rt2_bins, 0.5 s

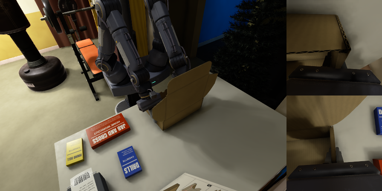R 519 -114 25, 52 5 -85, 9 -100 0, 9. L 501 128 23, 51 16 -85, -7 99 15, 20. Base. Camera 905 -318 611, -67 26 -69, 44 89 -9

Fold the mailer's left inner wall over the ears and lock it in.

0 130 124 142 122 128 129 180 128 129 152 102 127 128 181 128 128 128
